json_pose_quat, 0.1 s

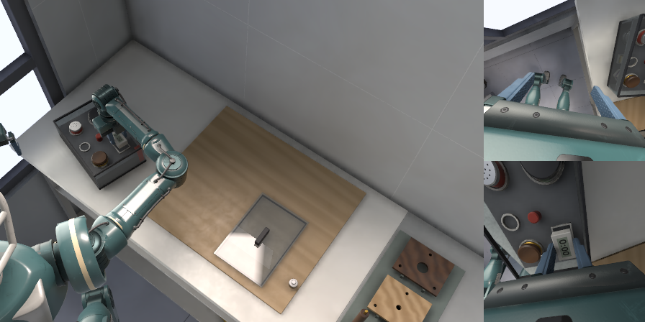R 493 -384 907, 0 0 -100, 29 -96 0, 34. L 463 -42 1028, 0 0 -100, 0 -100 0, 110. Base. Camera -525 -370 2386, 46 -21 -86, -36 -93 3
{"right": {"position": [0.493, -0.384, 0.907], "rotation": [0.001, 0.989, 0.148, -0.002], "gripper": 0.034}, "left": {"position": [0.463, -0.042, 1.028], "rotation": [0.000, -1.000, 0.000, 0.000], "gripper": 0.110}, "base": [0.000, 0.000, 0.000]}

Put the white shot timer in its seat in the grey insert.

{"right": {"position": [0.493, -0.384, 0.895], "gripper": 0.029}}
